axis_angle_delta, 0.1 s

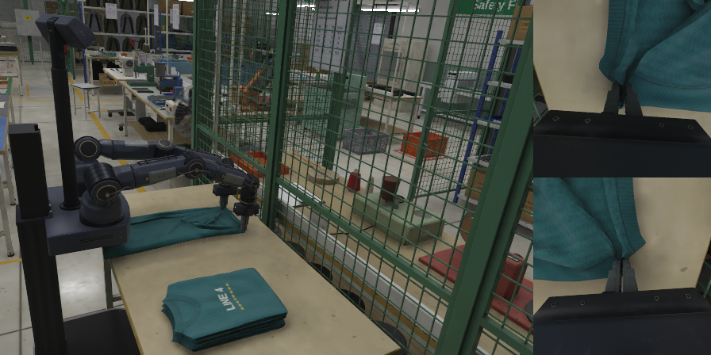R 669 -151 16, -7 1 -100, 100 -1 -7, 3. L 668 83 16, -6 0 -100, -100 1 6, 8. Base. Camera -132 -1632 904, 49 80 -35, 87 -49 8

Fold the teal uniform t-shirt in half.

right position: -0.5 -0.1 0.6; rotation: -0.35 -0.94 -0.01 0.7; gripper: 0.0
left position: -0.4 0.1 0.7; rotation: 0.13 -0.77 0.63 0.8; gripper: 0.8
base: 0.0 0.0 0.0
